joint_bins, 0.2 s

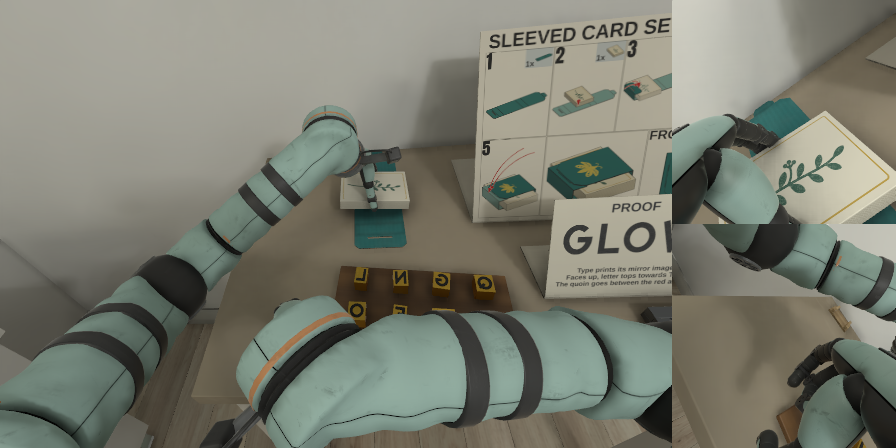R joints 89 7 -63 115 83 -124 114, 353 165 61, 1 0 -100, 76 64 0, 28, tips 13 11 90, 13 67 91, 5 36 62. L joints 66 38 -25 85 62 -97 88, 698 185 33, 8 -25 -97, -95 -32 0, 81, tips 12 10 103, 18 -90 104, 3 -88 105. Torso joints 132. Base. Head 22 30. Camera 226 35 439, 63 32 -70, 36 -93 -10

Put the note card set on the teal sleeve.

128 105 120 109 110 143 112 89 128 128 128 128 128 128 128 128 128 128 127 127 129 127 127 130 224 128 128 128 128 128 128 128 128 128 128 128 128 128 128 128
